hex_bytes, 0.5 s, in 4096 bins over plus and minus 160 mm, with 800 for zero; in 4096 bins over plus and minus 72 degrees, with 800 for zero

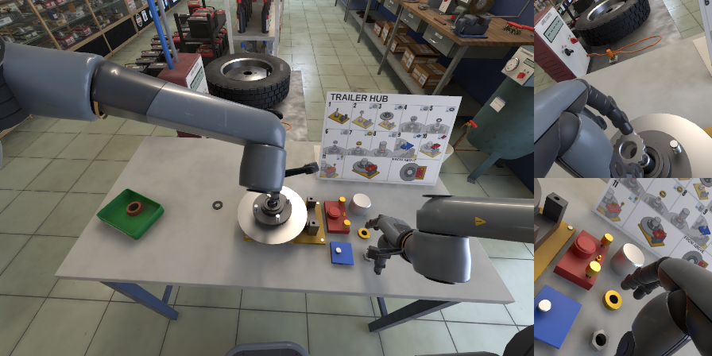R 280 544 244, -2 100 -1, 21 1 98, 96, tips 17 -13 122, 29 106 123, 6 107 124, -13 40 67. L 12 456 360, 17 98 3, 29 -2 -96, 20, tips 16 -20 123, 25 -69 124, 6 -45 64, -14 -42 57. Head -2 49. Camera 1479, 0 75 66, 100 0 0

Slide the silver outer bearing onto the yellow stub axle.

8018008008008008000008008008008008008008008008008008008007F97CE85B800800800F2680C7F4801800800800800800800800800800800800
